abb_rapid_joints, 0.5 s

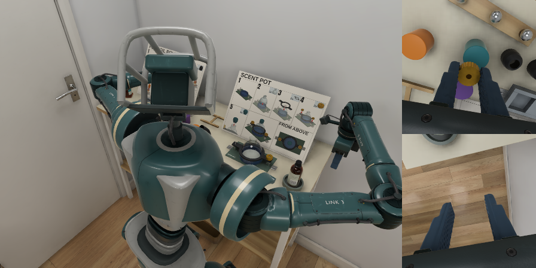R joints 93 52 -82 91 -88 101 -58, 497 -290 173, 0 0 -100, 99 13 0, 40. L joints 94 83 -93 111 92 -91 43, 379 410 109, 0 -1 -100, -26 97 -1, 25. Torso joints 395. Base. Camera -297 -415 855, 54 54 -64, 69 -72 -2
T_ROB_R: MoveAbsJ [93.5,51.9,-82.1,90.9,-87.8,100.7,-58.0], vmax, fine, tool0;
T_ROB_R: g_MoveTo 40.1;
T_ROB_L: MoveAbsJ [94.3,83.4,-93.2,111.1,91.6,-90.6,42.8], vmax, fine, tool0;
T_ROB_L: g_MoveTo 25.4;
Set_torso [394.5];
Set_base [0.0,0.0,0.0];

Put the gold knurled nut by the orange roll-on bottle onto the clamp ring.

T_ROB_R: MoveAbsJ [94.3,51.8,-82.8,90.7,-87.2,100.7,-58.0], vmax, fine, tool0;
T_ROB_L: MoveAbsJ [101.6,61.7,-101.5,113.4,95.4,-86.2,97.8], vmax, fine, tool0;
T_ROB_L: g_MoveTo 16.4;
Set_torso [391.2];
Set_base [0.0,-0.1,0.0];
